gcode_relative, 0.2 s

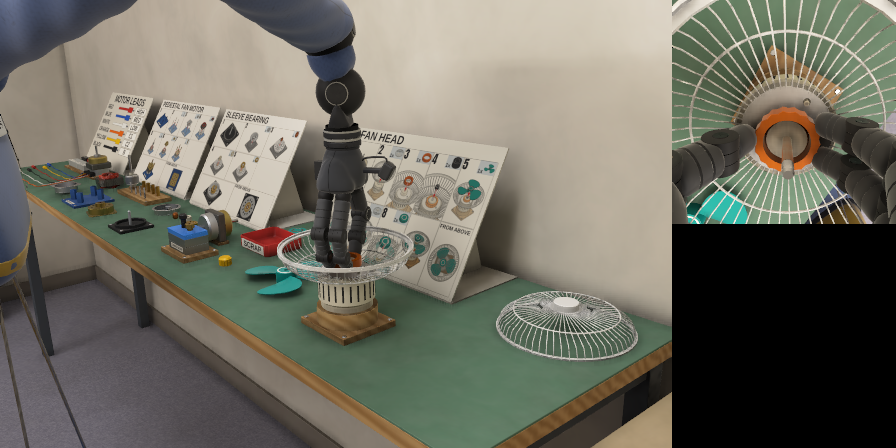R 670 -373 130, 0 0 -100, -73 -68 0, 44, tips 0 -33 176, 15 33 178, -15 34 178. Base. Camera 278 -1352 490, 34 90 -28, 93 -37 -4

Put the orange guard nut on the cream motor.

G91 G1 X-0.5 Y-0.4 Z-0.1 A0.0 B0.1 C-20.5 S29.4
